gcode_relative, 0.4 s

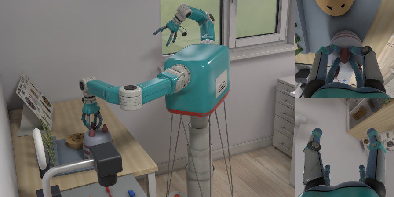R 329 -278 434, 64 1 -76, 53 72 46, 126, tips 0 -73 123, 72 0 123, 0 72 123, -72 0 123. L 363 504 159, 1 1 -100, 19 -98 -1, 33, tips 0 23 123, 23 0 123, 0 -23 123, -23 0 123. Base. Camera -674 1853 920, 44 -82 -35, -89 -46 -5

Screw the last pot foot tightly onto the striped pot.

T2 G91 G1 X0.5 Y-0.6 Z-0.4 A-0.2 B-0.3 C27.4 S32.3
